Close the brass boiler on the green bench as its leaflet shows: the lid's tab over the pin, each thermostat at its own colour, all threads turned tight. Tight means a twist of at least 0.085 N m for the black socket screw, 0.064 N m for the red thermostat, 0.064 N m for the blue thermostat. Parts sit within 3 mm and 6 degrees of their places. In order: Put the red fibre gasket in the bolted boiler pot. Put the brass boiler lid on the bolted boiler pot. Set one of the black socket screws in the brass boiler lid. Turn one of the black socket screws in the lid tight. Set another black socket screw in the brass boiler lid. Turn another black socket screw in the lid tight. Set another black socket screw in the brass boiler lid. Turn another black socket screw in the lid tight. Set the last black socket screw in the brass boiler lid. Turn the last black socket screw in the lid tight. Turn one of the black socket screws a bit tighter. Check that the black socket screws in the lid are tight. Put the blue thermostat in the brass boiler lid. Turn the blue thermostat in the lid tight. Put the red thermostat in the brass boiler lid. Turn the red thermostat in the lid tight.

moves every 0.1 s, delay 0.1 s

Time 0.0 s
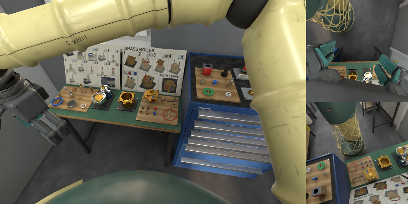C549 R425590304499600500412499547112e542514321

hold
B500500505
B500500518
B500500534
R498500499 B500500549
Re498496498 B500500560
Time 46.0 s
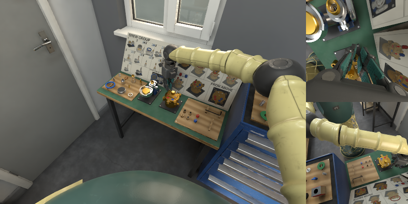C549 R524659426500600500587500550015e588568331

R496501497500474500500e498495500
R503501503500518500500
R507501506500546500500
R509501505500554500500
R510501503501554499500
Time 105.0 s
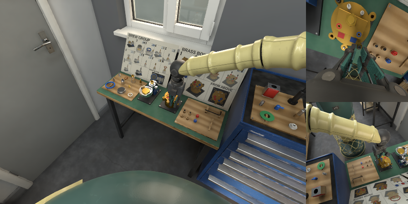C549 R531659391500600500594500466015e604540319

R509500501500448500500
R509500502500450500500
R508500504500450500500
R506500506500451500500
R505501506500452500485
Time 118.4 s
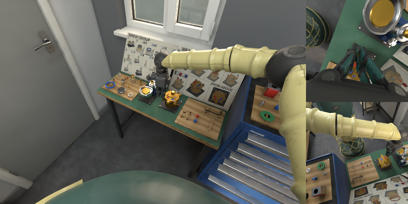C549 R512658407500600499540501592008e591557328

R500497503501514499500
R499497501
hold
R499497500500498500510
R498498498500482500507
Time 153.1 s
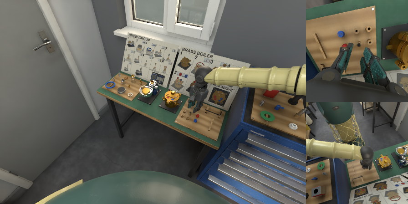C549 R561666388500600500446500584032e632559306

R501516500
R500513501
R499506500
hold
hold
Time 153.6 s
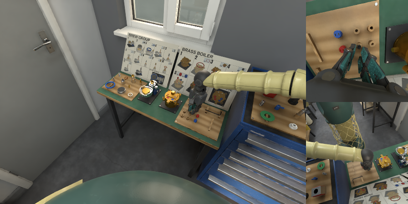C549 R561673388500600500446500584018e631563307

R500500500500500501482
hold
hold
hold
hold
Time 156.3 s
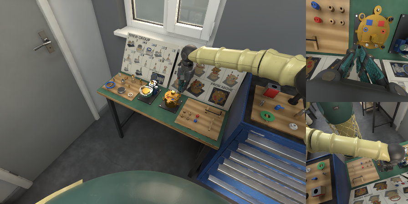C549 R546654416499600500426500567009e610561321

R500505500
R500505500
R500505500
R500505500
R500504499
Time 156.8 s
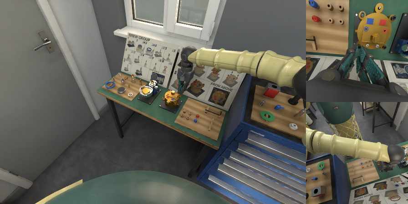C549 R546656416499600500426500567009e610563321

R500503499
R500502500
R500503500
R500503500
hold
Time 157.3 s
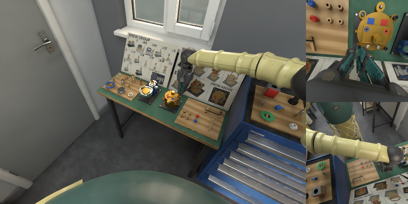C549 R546658416499600500426500567009e610564321

hold
R502502497501522499500e494477500
R504501493501543499500e493469500
R504501491500551499500e490465499
R503501491499552500500e488468500
R501500490499552499500
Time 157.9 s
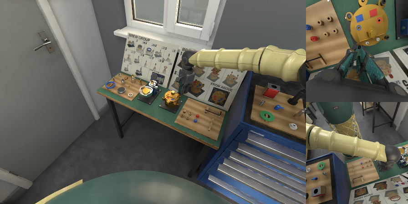C549 R547658414499600501468499595009e608553321

R499499490499551499500
R498498492499541500500
R499498496499521500500
hold
hold
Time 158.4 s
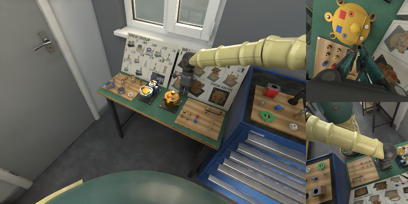C549 R547658410500600501543499590009e604544320

R501499504500478500510
R502501507500457500506e505516502
R501502509499449500500
R499501510500448500500e507524502
R496501509500449501500
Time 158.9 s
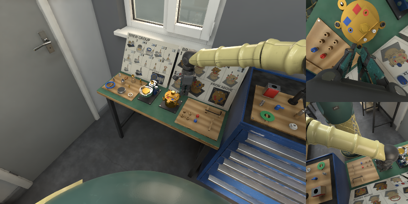C549 R547658412500600500494500600015e606549321

R495501508500449501500
R496501505500468500485e492498503
R500501498500510499500e478465503
R504499493500542499500e476455501
R504499491500553499500e483465498
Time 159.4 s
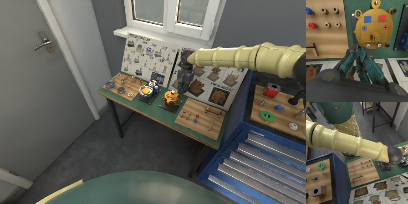C549 R546659415500600500442500581009e603550322

R502499490500554500500e488474498
R500499490500555500500e487476498
R498499491499551499510e485480499
R499498497499518499506e500498499
R502498504500475500500
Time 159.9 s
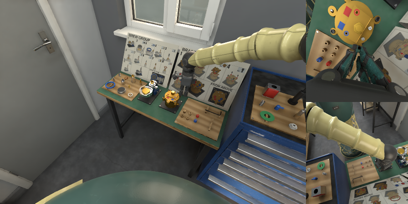C549 R547659410500600500536500593014e595536322

R503499508500453500500
R500500509500448500500e510521502
R496500509500448500500e506519503
R496500509500449500500e505519503
R496501506500456500485e508523502
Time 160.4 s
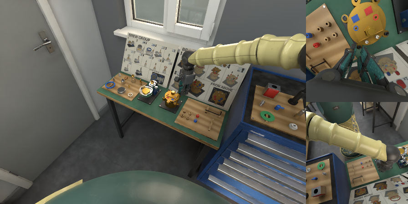C549 R547658414500600500464500593015e601545322

R500501501500493500500e497499501
R503501495500532500500e488478500
R504501491500550499500e488474498
R503501490500554499500e489477498
R501501490500554500500e488477498
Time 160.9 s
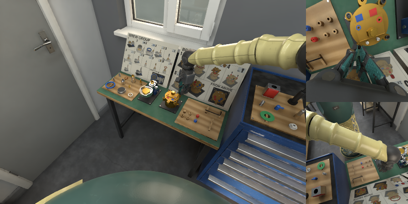C549 R548658414500600500470500595009e600543322

R499501490500554499500e484478499
R498501494499534499510e493492500
R500500501499491500506e507508500
R502500507499459500500
R502500510500449500500
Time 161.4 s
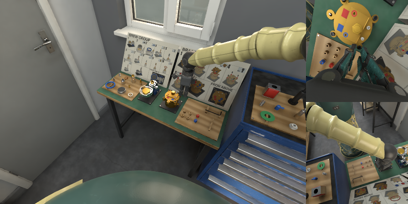C549 R547658410500600500528500596017e597537321

R498500509500449500500
R496500509500449500500e505519503
R495500508500449500485e511529502
R497501503500475500500e506515501
R502501497500517500500e493488501
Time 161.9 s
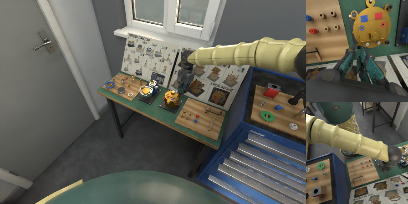C549 R546658415500600500437500578009e603550322

R504501493500543499500
R504501491500551499500e491477498
R502502490500553500500e489476498
R500501490500554499500
R499501491499551499510
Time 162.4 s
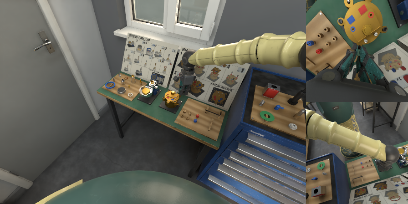C549 R547659412499600500498500600009e599541322

R500501497499518499506e499499500
R501500504499477500500
R502499508500455500500
R500499509500449500500e509518501
R497500509500448500500e505517502
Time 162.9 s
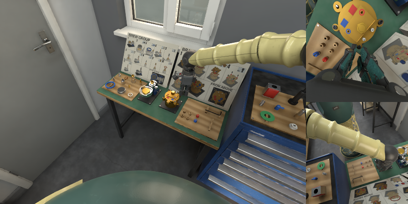C549 R547658412500600500504500600015e600542321

R496500509500449500500
R496501506500454500485e508524502
R499501501500488500500e498501501
R502501495500527500500e489479500
R504501492500547499500e490475498
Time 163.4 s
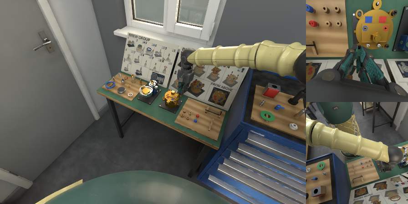C549 R546658415499600500436500577009e602550322

R503501491500551499500e491479498
R501501490500553499500e489478498
R499502490500554499500e486478499
R498501492499544499510e490485499
R500501499499505500506e503504500
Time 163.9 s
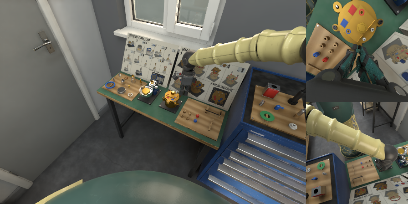C549 R547658411500600501524499597009e597538322

R502500506499467500500
R502499509500452500500
R499499509500449500500
R497500509500448500500e506518502
R495501508500448500500e504519503
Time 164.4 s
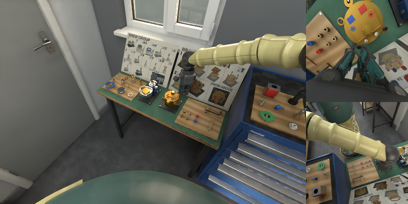C549 R547658413500600500479500598015e601545322

R496501505500462500485e505518502
R500501499500502500500e494493501
R504500494500537500500e488474499
R504500491500552499500
R503500490500554499500
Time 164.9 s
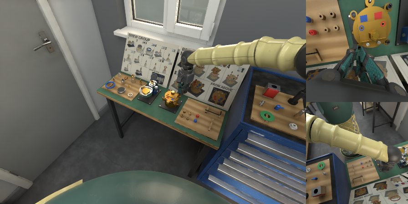C549 R547659415499600500455500589009e600546323

R501500490500555499500e488478498
R499500490499554499510e483477499
R499500495499526499506e496493499
R501499503500482500500e510511500
R503499509500455500500
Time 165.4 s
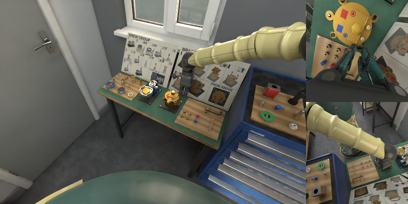C549 R547659410500600500537500593017e597536322

R501499509500449500500
R497500509500449500500
R496500509500449500500e504518503
R495501507500451500485e506523503
R498501502500484500500e498503502
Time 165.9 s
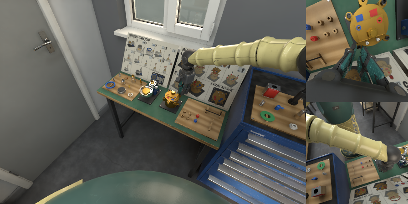C549 R547659415500600500450500587015e602547322

R503502495500526500500e489480500
R504499492500548499500e488473498
R503499491500554499500e490476497
R502499490500555499500e489477498
R500499490500554499500e487478498
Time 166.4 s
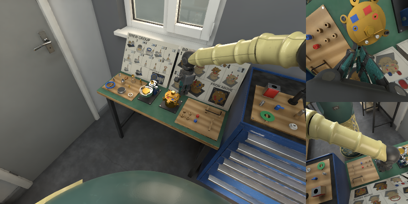C549 R547659413500600500486500599009e599541322

R499500491499547500500e485480499
R499499495499527500500e489488500
Re497497500
hold
R501499500500500500500
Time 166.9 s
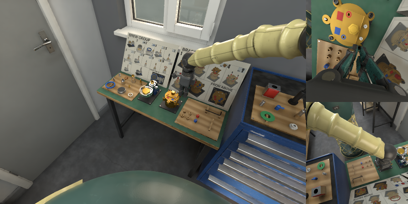C549 R547659409500600500548500588009e594534321

R501499501500493500510e505505500
R502499504500473500506
R502498508500455500500
R501499510500449500500
R498500510500448500500
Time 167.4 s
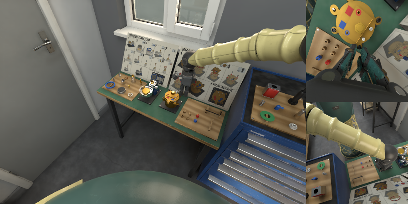C549 R547658411500600500514500599015e598539322

R496501509500449500500
R495501508500449500500e510527502
R497501504500468500485
R501501498500509500500e495491500
R503500494501540500500
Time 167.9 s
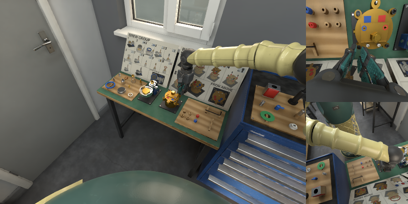C549 R546659416500600500434500575009e603552322

R503500491500551500500e491476498
R502500491500552500500
R500500491500552499500
R498500491499552499510
R498500495499527500507
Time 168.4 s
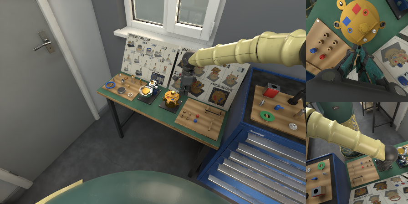C549 R547659412500600501514499599008e598540322

R500500503500484500500
R502499508500457500500
R501499509500449500500
R498500509500448500500
R496500509500449500500
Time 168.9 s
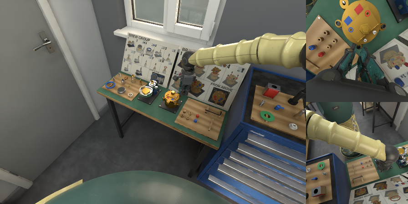C549 R547659413500600500488500599015e601544322

R494501507500450500485e515537501
R498501503500480500500e507516500
R504502497500521500500e487477501
R505501495501545499500e481463500
R504501493500552499500e486470498
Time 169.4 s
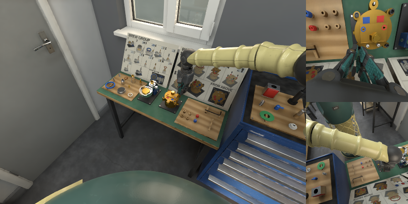C549 R546659415499600499445500583008e602550323

R503501491500553499500
R502501491500554499500
R500501491499550499510
R501501497499515499507
R503500504499475499500
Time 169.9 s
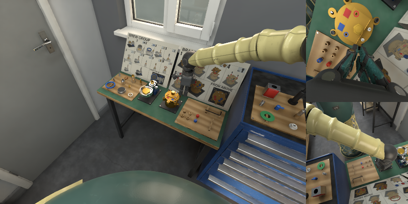C549 R547659411499600501536500593010e597537321

R503499509500454500500
R500499509500449500500
R497500509500448500500
R495501509500449500500e508526503
R495502506500456500485e514535501
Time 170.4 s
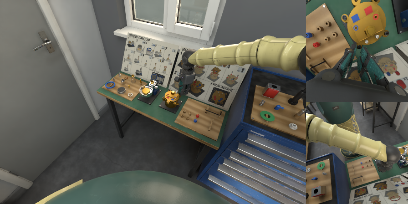C549 R547658414500600500463500593015e602547322

R499502500500492500500e500502500
R504501495501531500500e484467500
R504501493501548499500e483464499
R503501491500552499500e486473499
R502501491499553499500e486477499
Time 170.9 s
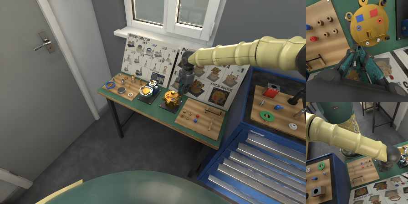C548 R547659414499600501467499594008e601545322

R500501490499554499500e484478500
R499501493499541499510e491487499
R500500500499501499507e504506500
R502500506500464500500e512517501
R502500509500450500500
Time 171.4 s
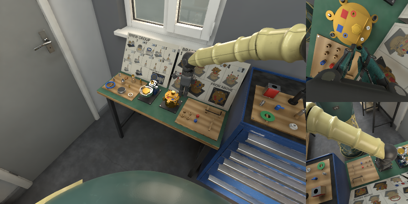C549 R547658411500600500531500595015e598538322

R498499509500448500500
R496500509500449500500
R496501508500449500500
R497501505500468500485
R501501498500510500500e491487501
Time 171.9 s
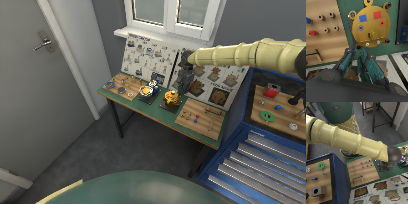C549 R546659415500600500440500580015e602550322

R503500493500542500500
R503499491500553499500e489475498
R501500490500554500500e488476498
R499500490500554500500
R497499491499551499510
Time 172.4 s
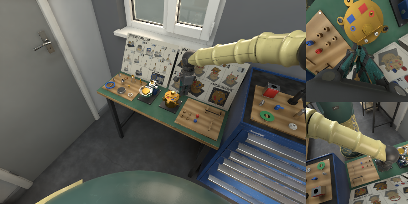C549 R547659412500600501498499600008e598540322

R498499497499518500507e499498500
R500499505499475500500
R503500509499453500500
R501500509500449500500
R497500509500448501500e508519502
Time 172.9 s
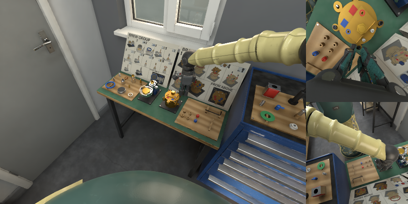C549 R547658412500600500502500600016e599541322

R496500508500449500500
R495501506500456500485e507522502
R499501501500493500500e497499501
R503501495500532500500e488477499
R504499492501550499500e488472498
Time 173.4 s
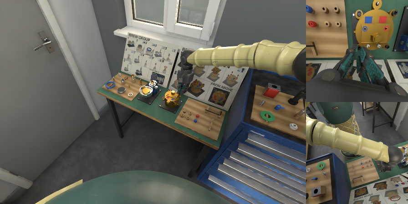C549 R546659415499600499437500578009e601549323

R503499491500555499500e490476497
R501499490500555499500e488477498
R499499490499554499500e484478499
R499499494499533500510e493489499
R501498502499491500506e509509499
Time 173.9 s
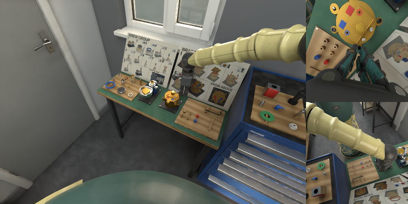C549 R547659411500600501530500595009e595536322

R503498508499459500500
R502500509500449500500
R498500509500448500500e508519502
R495500509500448500500e504518503
R494501508500448500485e512530502
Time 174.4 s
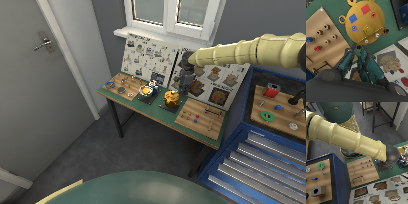C549 R547658414500600500471500596015e600544322

R498502503500476500500e507516501
R503501499501517500500e494486499
R505501494501544500500
R504501492500552499500e491478498
R503501491500553499500e489478499
